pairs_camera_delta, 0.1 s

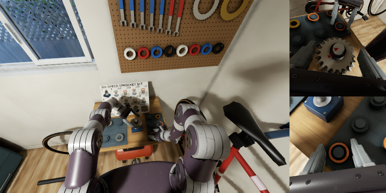R 64 296 852, -55 20 81, 60 -57 56, 57. L -76 190 849, 74 65 17, -43 65 -63, 94. Base. Camera 848, 0 -70 -71

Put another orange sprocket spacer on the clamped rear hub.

R: position x=-1 y=-5 z=-5 rotation rx=+0.0 ry=-0.1 rz=-0.1 grip=-20 | L: position x=-30 y=-18 z=-6 rotation rx=+0.4 ry=-1.1 rz=-1.1 grip=+1
